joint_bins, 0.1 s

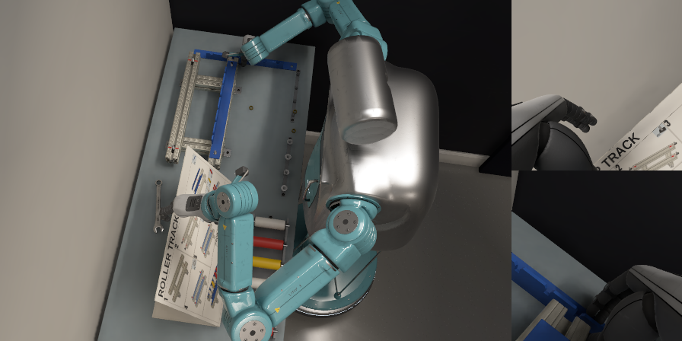R joints 29 66 -53 106 26 -90 135, 395 -476 808, 14 0 -99, 1 -100 0, 23, tips 16 28 125, 21 66 126, 5 66 126. L joints 71 49 -32 134 64 -115 59, 419 236 1142, 0 0 -100, -100 0 0, 96, tips 15 12 123, 21 -106 124, 4 -106 125. Torso joints 328. Base. Camera 262 657 2365, 2 -42 -91, -99 -14 4

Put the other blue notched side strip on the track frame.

128 128 128 128 128 128 128 57 128 131 128 128 126 128 128 126 128 128 128 128 128 128 128 128 255 128 128 128 128 128 128 128 128 128 128 128 128 128
